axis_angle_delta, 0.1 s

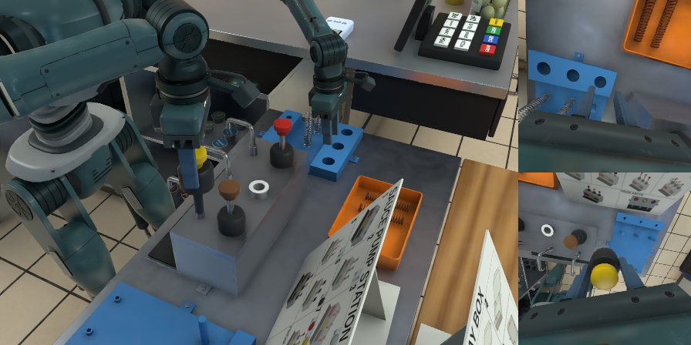R 455 -190 1132, 0 -1 -100, 41 -91 1, 51. L 512 273 916, 11 0 -99, 2 -100 0, 34. Base. Camera 790 -630 1567, -36 69 -63, 89 45 -1

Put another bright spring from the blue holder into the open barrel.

right position: 0.0 0.0 0.0; rotation: -0.68 -0.73 0.00 0.1; gripper: 4.2
left position: -4.1 3.5 1.2; rotation: 0.02 0.99 0.16 3.4
base: 0.0 0.0 0.0
